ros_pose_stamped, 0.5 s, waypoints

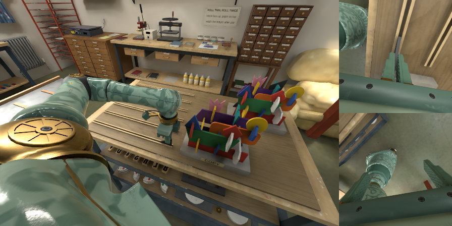R 354 -289 293, 0 0 -100, 0 -100 0, 110. L 361 320 60, 0 0 -100, 90 43 0, 5. Base. Head 46 41. Camera 118 61 522, 52 54 -66, 72 -69 0
right_pose: {position: {x: 0.3538, y: -0.2894, z: 0.2928}, orientation: {x: -1.000, y: 0.000, z: 0.000, w: 0.000}}
right_gripper: {position: 0.1100}
left_pose: {position: {x: 0.3611, y: 0.3198, z: 0.0597}, orientation: {x: 0.535, y: 0.845, z: -0.001, w: 0.001}}
left_gripper: {position: 0.0053}
base: {forward: 0.0000, left: 0.0000, turn_left: 0.000}
head: {pan: 0.803, tilt: 0.715}

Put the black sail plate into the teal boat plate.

right_pose: {position: {x: 0.3537, y: -0.2893, z: 0.2928}, orientation: {x: -1.000, y: 0.000, z: 0.000, w: 0.000}}
left_pose: {position: {x: 0.3742, y: 0.3100, z: 0.2069}, orientation: {x: 0.534, y: 0.845, z: -0.001, w: 0.001}}
left_gripper: {position: 0.0005}
base: {forward: 0.0001, left: 0.0000, turn_left: 0.000}
